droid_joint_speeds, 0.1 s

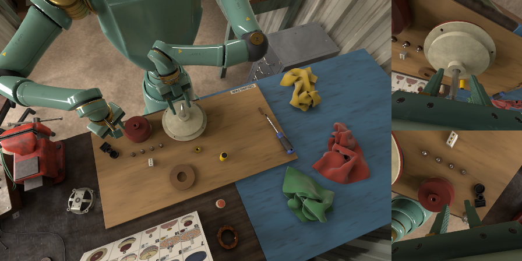R joints 69 58 -67 120 114 -116 -120, 418 -259 133, -1 0 -100, 61 -79 -1, 33. L joints 86 7 -98 118 94 -129 -15, 405 -8 136, 49 8 -87, -17 99 0, 54. Torso joints 292. Base. Camera 770 -78 801, -36 13 -93, 34 94 0

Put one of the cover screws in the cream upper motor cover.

[-0.02, -0.71, -0.15, -0.54, -0.25, -0.04, -0.04, 0.74, 0.69, -0.11, 0.19, 0.24, 0.83, -0.04, 0.34, 0.51, 0.000, 0.000, 0.000, 0.00]
